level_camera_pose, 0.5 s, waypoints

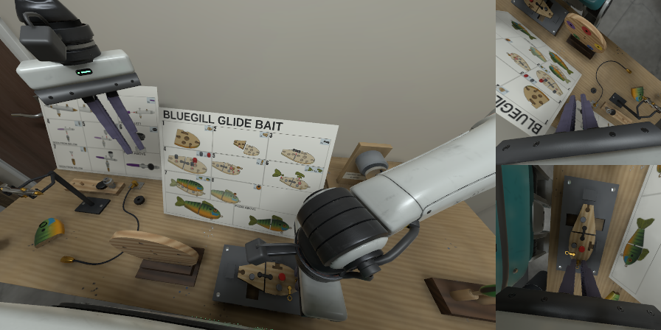R 112 418 67, 9 100 -1, 12 0 99, 13. L -253 230 283, 0 100 0, -80 0 -60, 13. Base. Head 7 46. Camera 458, 0 72 69, 100 0 0
R528605267509600499512500599013 L437558321500600500420500440013 B500500500 E500500

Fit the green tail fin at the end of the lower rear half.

R528602267509600499512500599013 E499500
